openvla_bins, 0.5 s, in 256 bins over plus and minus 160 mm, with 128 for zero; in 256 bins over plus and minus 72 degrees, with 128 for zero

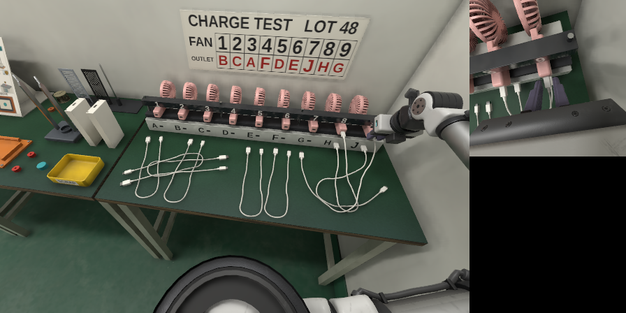R 454 -65 675, 7 19 98, 99 11 -9, 21. Base. Camera 1344, 0 -66 -75

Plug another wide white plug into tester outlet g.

80 126 85 128 129 129 59 128 128 128
